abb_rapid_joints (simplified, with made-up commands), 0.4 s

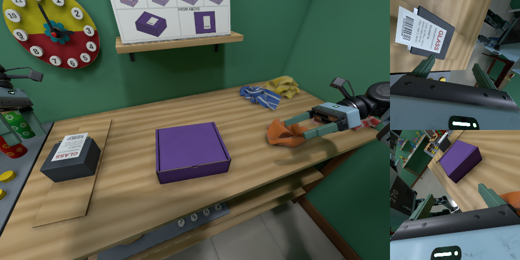R joints 93 56 -51 72 134 -90 -54, 556 -311 943, -6 90 -43, 91 -13 -40, 105. L joints 149 55 -124 67 -49 108 125, 495 436 971, -40 -32 -86, -79 -34 50, 90. Torso joints 344. Base. Head 0 43. Camera 218 0 1249, 73 0 -68, 0 -100 0
T_ROB_R: MoveAbsJ [93.0,56.3,-50.5,72.0,134.4,-89.8,-53.6], v10, fine, tool0;
T_ROB_R: g_MoveTo 105.4;
T_ROB_L: MoveAbsJ [149.2,55.0,-124.2,66.8,-48.7,108.1,125.1], v10, fine, tool0;
T_ROB_L: g_MoveTo 89.9;
Set_torso [343.7];
Set_base [0.0,0.0,0.0];
Set_head [0.0,43.1];

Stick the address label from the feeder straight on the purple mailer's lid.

T_ROB_R: MoveAbsJ [93.0,56.3,-50.5,71.8,134.5,-89.9,-53.7], v150, fine, tool0;
T_ROB_L: MoveAbsJ [149.3,55.1,-124.1,67.1,-48.7,108.0,125.3], v100, fine, tool0;
Set_base [-9.1,54.7,-6.5];
Set_head [-0.1,43.0];
